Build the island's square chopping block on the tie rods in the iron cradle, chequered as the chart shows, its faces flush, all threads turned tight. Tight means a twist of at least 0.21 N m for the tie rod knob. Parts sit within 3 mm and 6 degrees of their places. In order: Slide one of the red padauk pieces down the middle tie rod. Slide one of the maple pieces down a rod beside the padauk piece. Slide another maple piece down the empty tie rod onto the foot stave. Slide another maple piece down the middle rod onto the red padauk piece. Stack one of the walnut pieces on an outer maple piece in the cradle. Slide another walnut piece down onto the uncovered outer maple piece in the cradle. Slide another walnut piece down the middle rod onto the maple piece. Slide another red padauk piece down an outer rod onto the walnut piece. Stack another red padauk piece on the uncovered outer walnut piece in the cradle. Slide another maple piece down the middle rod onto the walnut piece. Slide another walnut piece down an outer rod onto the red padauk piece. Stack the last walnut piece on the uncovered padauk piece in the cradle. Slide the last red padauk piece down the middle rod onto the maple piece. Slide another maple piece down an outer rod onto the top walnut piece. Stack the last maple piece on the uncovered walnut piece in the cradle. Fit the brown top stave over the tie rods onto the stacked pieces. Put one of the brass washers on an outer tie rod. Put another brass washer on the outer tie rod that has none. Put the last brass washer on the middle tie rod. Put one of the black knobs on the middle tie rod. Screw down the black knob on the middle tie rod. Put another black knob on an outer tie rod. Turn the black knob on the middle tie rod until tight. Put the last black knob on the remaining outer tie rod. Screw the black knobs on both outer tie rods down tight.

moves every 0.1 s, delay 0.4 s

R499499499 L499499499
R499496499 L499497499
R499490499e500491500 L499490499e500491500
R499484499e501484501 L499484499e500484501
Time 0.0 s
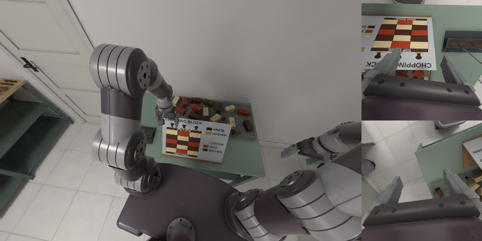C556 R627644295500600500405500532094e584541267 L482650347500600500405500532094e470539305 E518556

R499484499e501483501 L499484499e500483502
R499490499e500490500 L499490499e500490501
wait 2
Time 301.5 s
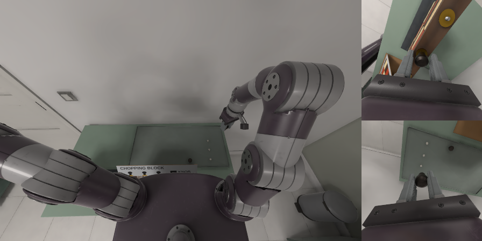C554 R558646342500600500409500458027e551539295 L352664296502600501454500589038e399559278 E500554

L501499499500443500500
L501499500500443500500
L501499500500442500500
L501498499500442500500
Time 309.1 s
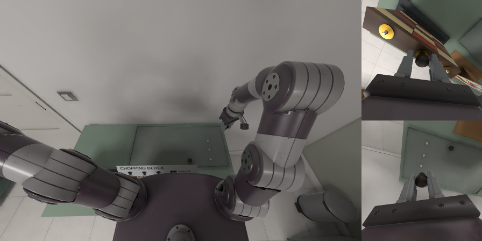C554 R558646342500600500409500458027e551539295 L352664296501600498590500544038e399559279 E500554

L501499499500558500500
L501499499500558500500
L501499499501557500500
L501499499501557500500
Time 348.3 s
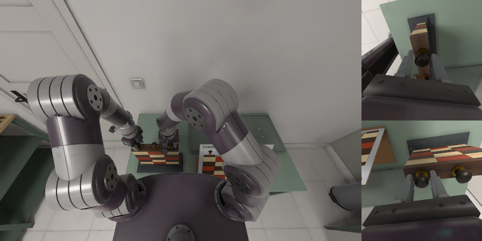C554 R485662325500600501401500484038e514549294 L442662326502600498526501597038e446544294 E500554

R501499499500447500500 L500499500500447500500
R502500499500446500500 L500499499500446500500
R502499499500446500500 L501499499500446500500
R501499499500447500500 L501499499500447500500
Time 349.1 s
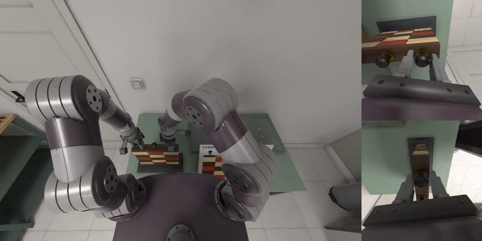C554 R485663325499600499524500403038e514549295 L442663326502600502402502518038e446544293 E500554

R501499499501499500500
hold
R501499499500500500500
hold
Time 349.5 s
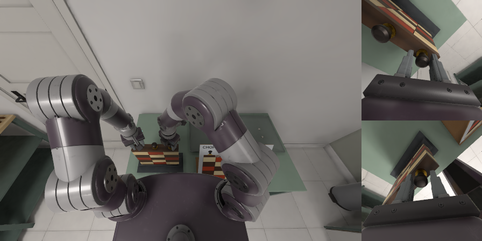C554 R485663325500600498577499437038e513549295 L442663326500600503411501455038e447543293 E500554

hold
R501500499500523500462 L501500499500523500461
R501500499500546500500 L501500499500546500500
R501499499500553500500 L501499499500553500500
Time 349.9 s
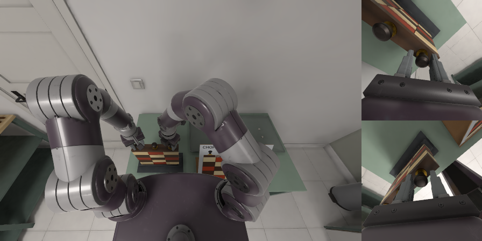C554 R485662325499600499580500440038e514549295 L442663326500600503413501451038e447543293 E500554

R502499498500554500500 L502499500500554500500
R502499498500554500500 L502499500500555500500
R502499498500554500500 L502499500500554499500
R502499498500554500500 L503499500500554499500
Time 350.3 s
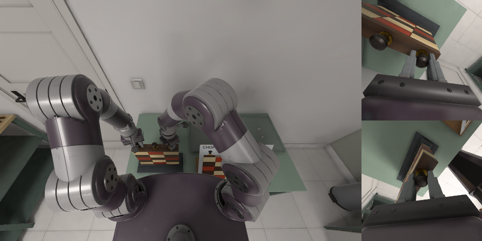C554 R485663325499600499555500417027e514549295 L442663325501600502401501484028e447544293 E500554

R502499497500553500500 L503499500501554499500
R502499497500554500500 L503499500501554499500
R502499497500554500500 L503499500501553500500
R502500497500554500500 L503499500500554500500
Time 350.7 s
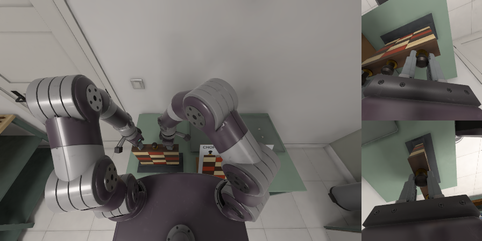C554 R485663325499600500476500403027e514549295 L442663325502600500421502561027e446544293 E500554

R501500497500553500500 L503499500500554500500
R501500497500554500500 L503499500501554499500
R501500497500554500500 L503499500500554499500
R501500497500554500500 L503499500500554499500
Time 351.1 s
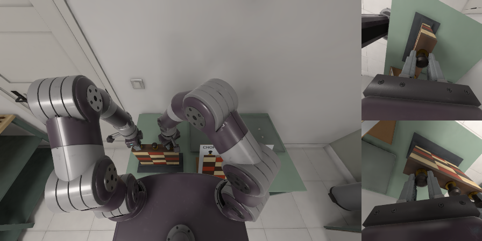C554 R485663325499600501413500451027e514549294 L442663325502600499491502600027e446544293 E500554

R500500497500550500500 L503499500501550499500
R500500497500531501500 L503499500501531499500
R500500497500507501511 L503499499501507499511
R500500497499479500500 L503499499501479499500
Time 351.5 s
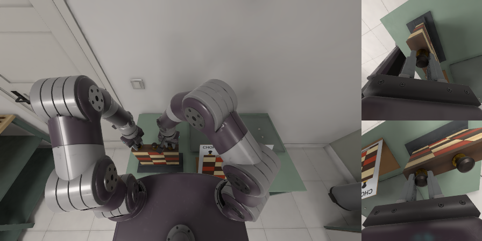C554 R485663325501600502402500521027e513549294 L442663325501600497559502581027e447545294 E500554

R501499498500456500500 L503499499500456499500
R501499499500448501500 L502499499500447500500
R501499499500446500500 L501499499500446501500
R501499499500446500500 L501499499500446500500
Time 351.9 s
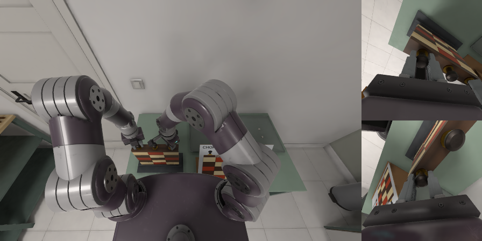C554 R485663325501600501429500570039e513550294 L442663325499600497593502536031e447545294 E500554

R501499499500446500500 L501499499500446500500
R501500499500446500500 L501499499500447501500
R501499499500446500500 L501499500500447501500
R501499499500446500500 L501499500500446500500
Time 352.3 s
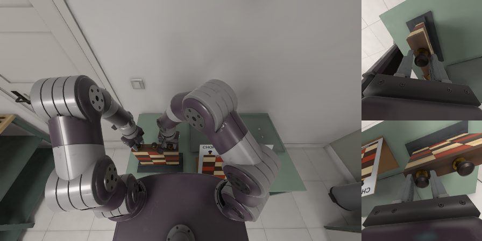C554 R485663325500600501401500515038e513549294 L442663325501600497554502584038e446545294 E500554

R501499500500446500500 L501499499500446500500
R501500500500447500500 L501499499500447500500
R501500499501447500500 L501499499500447500500
R501499498501446500500 L501499499500447501500
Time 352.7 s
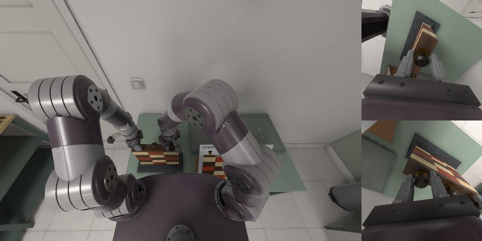C554 R485663325499600501422500437038e514549294 L442663326502600499475501597038e446544294 E500554

R501499498500446500500 L501499499500446501500
R501499499500446500500 L501500499500446500500
R501499500500450500500 L501500499500450500500
R501499499500469500500 L501499499500469500500
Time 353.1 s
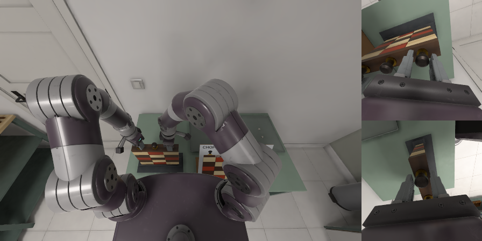C554 R485663325498600500493500400038e514550295 L442663326503600501412502547038e446544293 E500554

R501500499500493500462 L501499499500493500462
R501500499501522500500 L501499498500521500500
R501499499501544500500 L501499498500543500500
R501499498500553500500 L502499500500553499500
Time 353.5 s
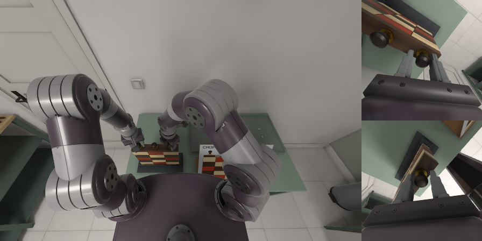C554 R485663325499600499568500427038e514550295 L442663326501600503405501468038e446544293 E500554

R502499498500554500500 L502499500500555499500
R502499498500554500500 L502499500501555500500
R502499498500555501500 L502499500501555500500
R502499498500555501500 L503499500500554499500
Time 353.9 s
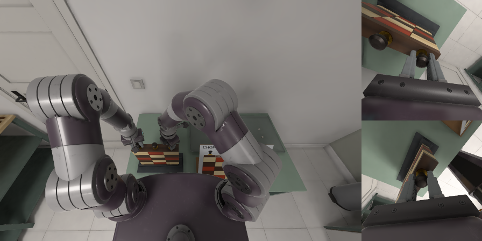C554 R485663325499600499556500417027e514550295 L442663325501600502402501483027e447544293 E500554

R502499498500554500500 L503499500500554499500
R502499497500554500500 L503499500500555499500
R501499497500554500500 L503499500501554500500
R501499497500554500500 L503499500501554499500
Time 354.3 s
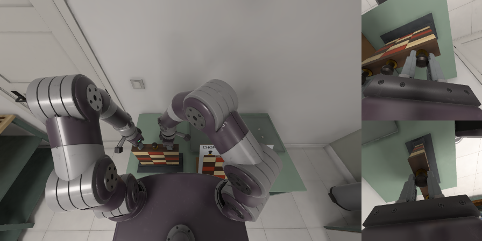C554 R485663325499600500477500403027e514550295 L442663325502600501421501561027e446544293 E500554

R501499497500555500500 L503499500501555499500
R501499497500555500500 L503499500501555499500
R501499498500555500500 L503499500501555499500
R501499498500555500500 L502499500501555499500
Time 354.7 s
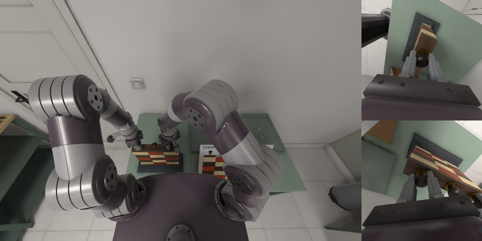C554 R486663325499600501413500450028e514550294 L442663325502600498490502599027e446544294 E500554

R501499498500550500500 L502499500501550499500
R501499498500531500500 L503499500501532499500
R500499497500508500511 L503499499501508499511
R500499497500480500500 L503499499501479499500
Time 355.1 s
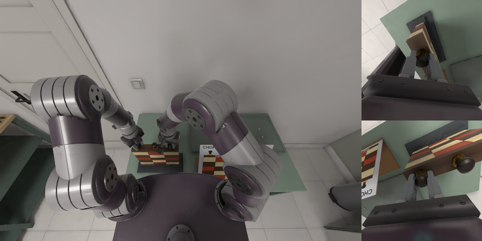C554 R485663325501600502405500530028e514550294 L442663325500600497567502574027e447545294 E500554

R501499498500457500500 L503499499501457500500
R502499499500448500500 L501499499500448500500
R501499500500446500500 L501499499500446500500
R500500500500446500500 L501499499500446500500
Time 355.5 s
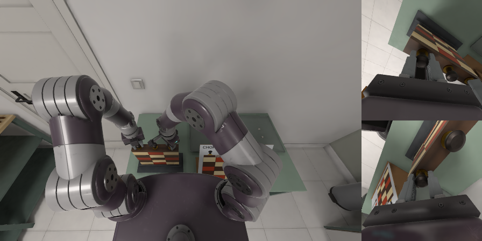C554 R485663325501600501428500570039e513550294 L442663325499600497593502537035e447545294 E500554

R501500499500446500500 L501500499500447500500
R502499499500446500500 L501499500500447501500
R501499499500447500500 L501499499500447501500
R501499499500447500500 L501499499500447500500
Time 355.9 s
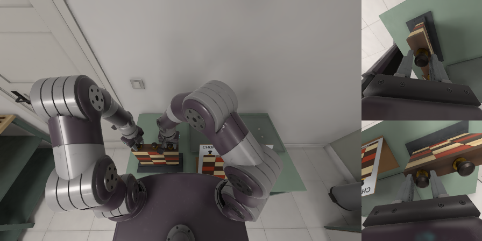C554 R485663325500600502400500504039e513550294 L442663326501600498545501590038e446545294 E500554

R501499499500446500500 L501499499500446500500
R501499499500446500500 L501499499500446500500
R501500499500447500500 L501499499500447500500
R501499499501447500500 L501499499500447500500
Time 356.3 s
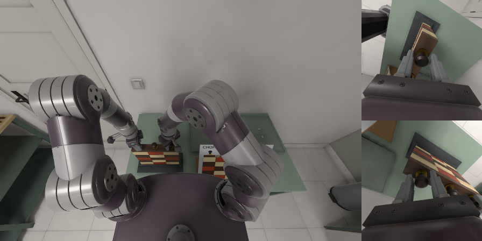C554 R485663325499600501429500430039e514550294 L442664326502600500465501594038e446544294 E500554

R501499499501446500500 L501499499500446500500
R501499499500446500500 L501499499499446500500
R501500499500450500500 L501500499499450500500
R501500499500469500500 L501500499500470501500
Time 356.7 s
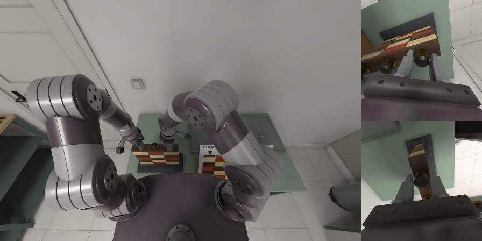C554 R485663325498600500493500400039e514550295 L442663326502600502412501547038e446544293 E500554

L501499499501489500500
hold
hold
R501499499500523500461 L501499499500523500461
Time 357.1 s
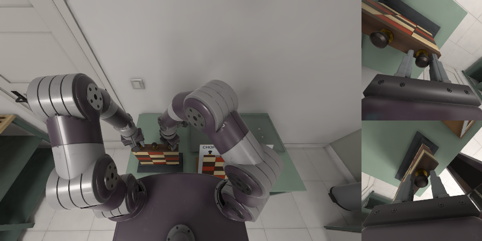C554 R485663325499600499574500433039e514550295 L442664326501600502408502460038e446544294 E500554

R501499499500546500500 L501499499500546500500
R502499498500554500500 L501499499500554500500
R502499498500554500500 L502499499500554500500
R502499498500553500500 L502499499500554500500
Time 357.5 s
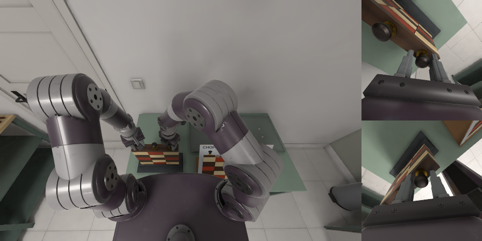C554 R485663325499600499580500440039e514550295 L442664326501600503413502451038e446544294 E500554

R502499498500554500500 L502499499500554500500
R501499498500554500500 L502499499501554500500
R501499498500553500500 L502499500501554500500
R501499498500554500500 L502499500500554500500
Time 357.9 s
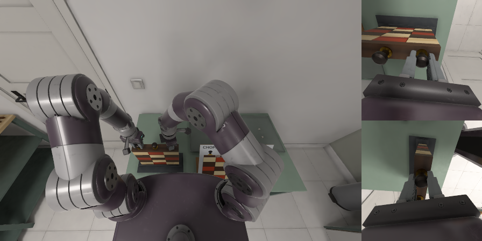C554 R485663325498600499527500404028e515550294 L442664325502600502401502514027e446544293 E500554

R501499498500554500500 L502499500500553499500
R501499497500554500500 L503499499500554499500
R501499497500553500500 L502499499501554500500
R501499497500553500500 L502499500501554500500
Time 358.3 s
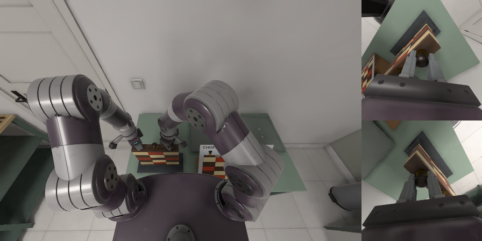C554 R485663325499600501440500420028e514550294 L442664325502600500452501588027e446544294 E500554

R501499498500554500500 L502499500500554500500
R501499498500554500500 L502499500500554499500
R501499498500550500500 L502499500500550499500
R501499497500531500500 L502499499501531499500
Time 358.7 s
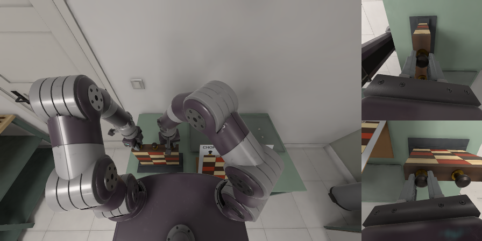C554 R485663325500600501401500490028e514550294 L442664325502600498531502595027e446545294 E500554

R501499497500506500511 L503499499501507499511
R500499497500478500500 L503499499501479500500
R501499498500457500500 L502499499500456500500
R501500499500448500500 L501499499500447500500
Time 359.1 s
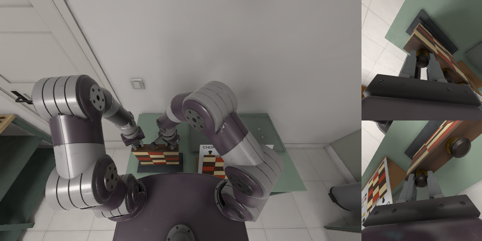C554 R485663325501600501424500565028e514550294 L442664325499600497590502543027e447545294 E500554

R501500500499446500500 L501500499500446500500
R501499499499446500500 L501500499500446500500
R501499499500447500500 L501499499500447501500
R501499499501447500500 L501499499500447501500
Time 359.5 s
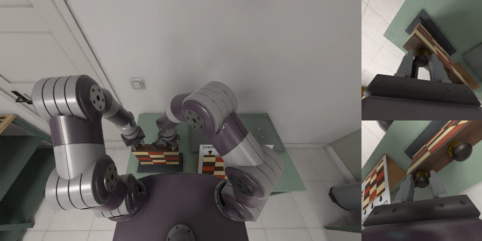C554 R485663325501600502410500544039e513550294 L442664326500600497577502564038e446545295 E500554

R501499499500446500500 L502499499500447500500
R501499499500446500500 L501499499500447500500
R501500499500446500500 L501499499500446501500
R501500499500447500500 L501499499500447501500
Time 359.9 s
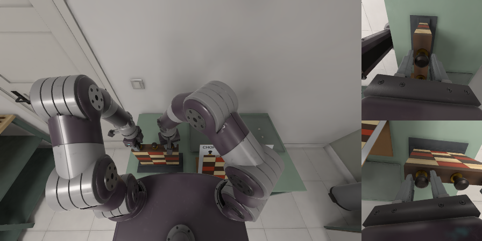C554 R485663325499600501404500474039e514550294 L442664325502600498515502599038e446545294 E500554

R501499500500446500500 L501499500500447500500
R501499499500446500500 L501499499500446500500
R501499499501447500500 L501499499500446500500
R501499499501447500500 L501499499500446500500
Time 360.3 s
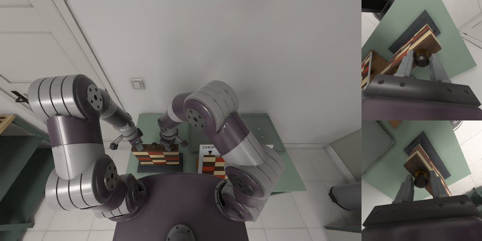C554 R485663325499600500463500407039e514550294 L442664326502600500430501572038e446544294 E500554

R501499499500450500500 L500499499500450500500
R501499499500468500500 L501499499500469500500
R501499499500493500461 L501499499500493500461
R501500499500521500500 L501499499500521500500
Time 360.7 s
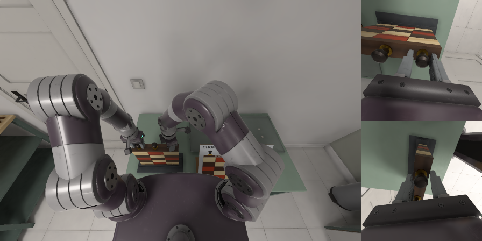C554 R485663325499600499542500409039e514550294 L442664326501600502400501498038e446544294 E500554

R501500499500544500500 L501499499500544500500
R502500498500553500500 L502499499501553500500
R502500498500554500500 L502499499501554500500
R502500498500554500500 L502499500500555500500
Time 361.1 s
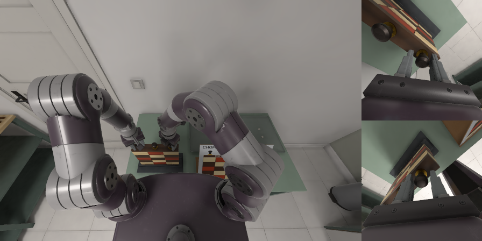C554 R485663325499600499579500438031e514550295 L442664326501600502412502453035e446544294 E500554

R502500498500554500500 L502499500500555500500
R502500498500554500500 L502499499500554500500
R502500498500554500500 L502499499500554499500
R502500498500554500500 L502499499500555499500
